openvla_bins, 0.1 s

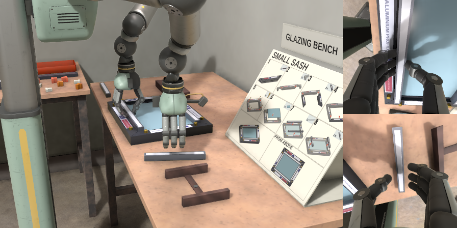R 6 72 1176, 1 93 36, 5 35 -93, 34, tips 0 -27 145, 23 25 147, 0 25 146, -23 25 146. L -152 -11 1450, 1 94 35, 94 -13 30, 15, tips 0 19 144, 23 -14 146, 0 -14 146, -23 -13 146. Base. Camera 548, -1 -94 -35

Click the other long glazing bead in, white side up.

128 128 128 128 128 128 69 128 128 128 128 128 128 128 128 128 128 128 128 128 128 127 128 128 128 0 128 132 130 128 126 129 128 126 128 128 126 129 128 128 128
